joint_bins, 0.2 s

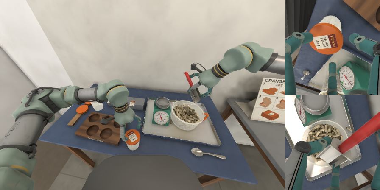R joints 121 59 -111 107 -97 74 -98, 534 -273 1046, 36 30 -89, 55 -83 -6, 88, tips 0 -11 147, 67 41 145, -54 42 145. L joints 83 30 -82 123 -123 109 107, 372 69 911, -10 -12 -99, 63 76 -16, 76, tips 0 43 148, 41 -24 147, -41 -24 147. Torso joints 325. Base. Head 0 40. Camera 111 0 1369, 76 0 -65, 0 -100 0

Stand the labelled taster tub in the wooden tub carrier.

128 128 128 128 128 128 128 132 128 128 128 128 128 128 128 128 128 135 117 117 132 115 137 139 173 128 128 128 128 128 128 128 128 128 128 128 128 128 128 128
